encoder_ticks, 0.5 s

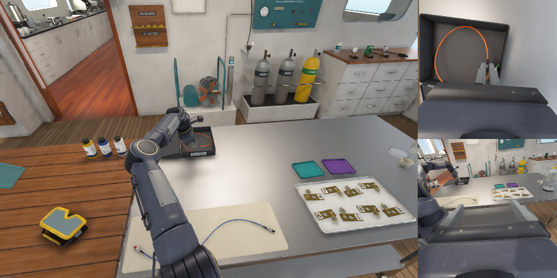R joints 51 -9 -1 130 56 90 42, 300 -226 284, 48 86 -19, 88 -48 2, 110. L joints 84 57 64 43 134 -70 -74, 390 749 58, 38 -2 -92, -38 -92 -13, 6. Torso joints 523. Base. Head 56 38. Camera 19 73 699, 44 65 -62, 83 -56 0
2627,1948,2037,3530,2689,3070,2522,110,3004,2699,2773,2538,3577,1257,1204,6,523,0,0,2048,2686,2481

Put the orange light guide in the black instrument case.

2627,1949,2037,3530,2689,3070,2522,110,2959,2743,2754,2440,3542,1212,1092,0,523,0,0,2048,2686,2481
